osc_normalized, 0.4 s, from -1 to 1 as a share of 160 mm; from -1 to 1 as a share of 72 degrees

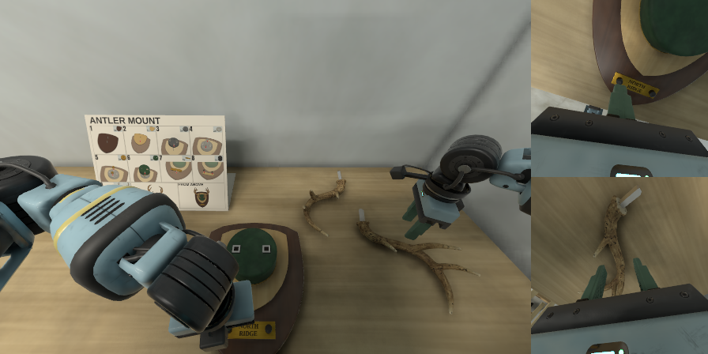R 449 -366 955, 0 1 -100, 92 -39 -1, 48. L 254 74 936, 0 0 -100, 16 -99 0, 0. Base. Head 0 42. Camera 174 0 1366, 74 0 -67, 0 -100 0

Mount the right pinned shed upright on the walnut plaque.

[0.040, -0.080, -0.024, 0.003, -0.001, 0.012, 0.13, 0.000, 0.000, 0.000, 0.000, 0.000, 0.000, 1.00, 0.000, 0.000, 0.000, 0.000, 0.000]
